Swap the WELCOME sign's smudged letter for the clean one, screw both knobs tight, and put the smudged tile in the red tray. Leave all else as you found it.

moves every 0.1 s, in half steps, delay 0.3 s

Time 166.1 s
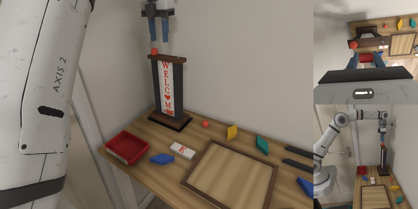C533 R499539420501600499574499433045e475482329

R495498509
hold
R499498498503500501500
R500500500
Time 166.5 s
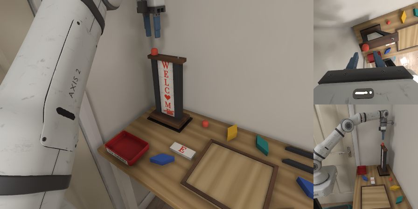C533 R495538429501600499562499421045e474493339

R500500500500500500500
hold
hold
hold
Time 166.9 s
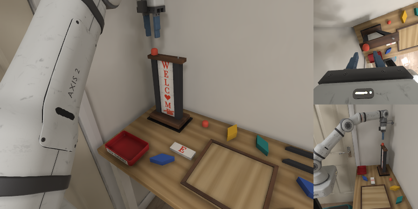C533 R495537429500600500562500421045e474493339

hold
hold
hold
R499500498
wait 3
R500510500
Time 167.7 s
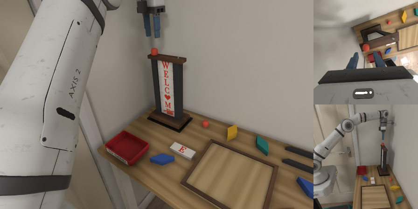C533 R495538429500600499562499421045e474493339

R500522500
R499538498
R499550498
R499554498
R500550500
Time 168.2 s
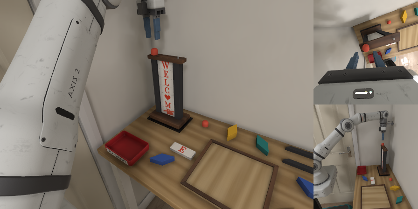C533 R495540429500600499562499421045e474493339

R500540500
R500530500
R500516500
hold
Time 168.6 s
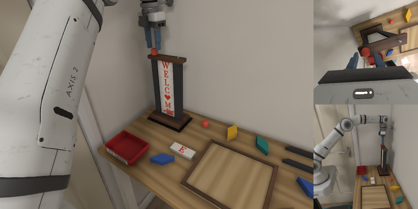C533 R495550429500600499562499421045e474491338

hold
R500498500500500500460
R500498500500500500460
R500500500500500500460
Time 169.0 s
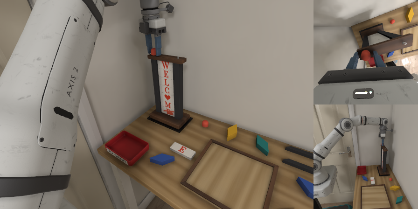C533 R495554429500600499562499421045e474491338

R500500500500500500460
R499500498500500500466
hold
hold
hold
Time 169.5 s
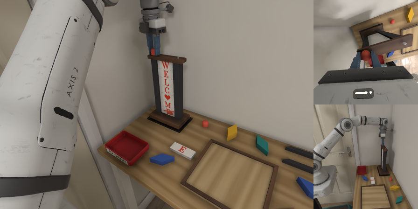C533 R495554429500600499562499421027e474492338

R500498500500488500500
R500498500500474500500
R500498500500454500500
R500498500500438500500
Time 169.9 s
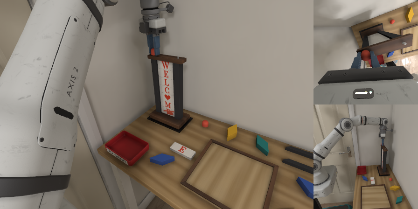C533 R495554429500600499562499421026e474491338

R500498500500416500500
R500498500500398500500
R499498498500388500500
R499498498500386500500
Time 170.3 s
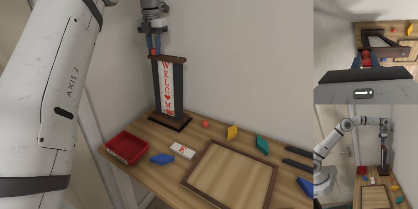C533 R495554429500600499585499448026e474492338

R501498497500386500500
R502498499500386500500
R502498499500386500500
R502498499500386500500
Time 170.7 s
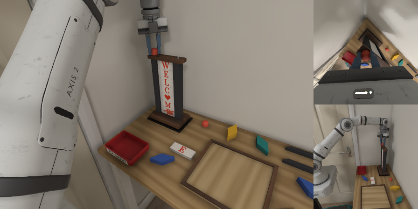C533 R495554429500600499599500513026e474491338

R502498499500386500500
R502498499500386500500
R502498499500386500500
R502498499500386500500
